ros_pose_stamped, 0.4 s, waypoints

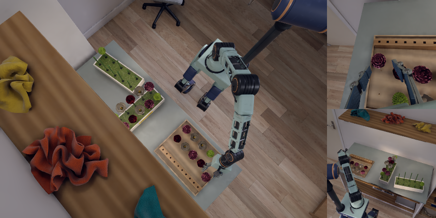R 597 418 108, 48 11 -87, 23 -97 0, 68. Base. Camera 647 80 1260, -13 -12 -98, -66 75 0
pose: {position: {x: 0.5967, y: 0.4181, z: 0.1079}, orientation: {x: -0.960, y: -0.114, z: -0.253, w: 0.028}}
gripper: {position: 0.0683}
base: {forward: 0.0000, left: 0.0000, turn_left: 0.000}

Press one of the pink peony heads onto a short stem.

pose: {position: {x: 0.5981, y: 0.4286, z: 0.1049}, orientation: {x: -0.959, y: -0.117, z: -0.255, w: 0.032}}
base: {forward: 0.0000, left: 0.0000, turn_left: -0.001}
